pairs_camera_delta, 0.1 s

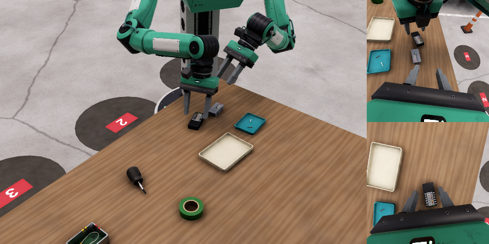R 40 -30 1315, -10 93 35, -93 -21 29, 54. L 140 -152 1418, -56 82 11, -58 -49 65, 46. Camera 1651, -2 -79 -61

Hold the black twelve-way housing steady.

R: position x=-2 y=+15 z=+5 rotation rx=+0.0 ry=-0.4 rz=-0.4 | L: position x=+0 y=+0 z=+0
